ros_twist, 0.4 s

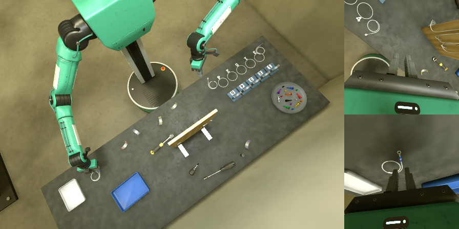R 575 -694 55, 36 -18 -92, 33 94 -6, 16. L 513 195 299, 34 -4 -94, 53 -81 23, 16. Base. Camera 818 -134 1183, -22 7 -97, 57 82 -8

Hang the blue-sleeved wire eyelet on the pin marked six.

right_twist: {linear: {x: -0.002, y: -0.004, z: -0.011}, angular: {x: 0.11, y: 0.02, z: -0.02}}
right_gripper: {position: 0.016}
left_twist: {linear: {x: 0.000, y: 0.000, z: 0.000}, angular: {x: 0.00, y: 0.00, z: 0.00}}
left_gripper: {position: 0.016}
cmd_vel: {linear: {x: 0.000, y: 0.000}, angular: {z: 0.000}}
